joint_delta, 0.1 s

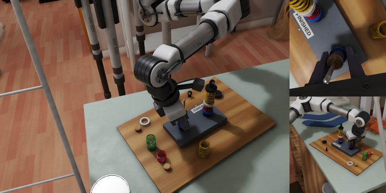R joints -14 110 92 97 81 104 -150, 691 -224 62, 13 34 -93, 93 -36 0, 31. Torso joints 636. Base. Camera 1026 -535 624, -61 35 -71, 56 83 -8

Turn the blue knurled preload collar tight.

R464496474567553460662494 B500500500
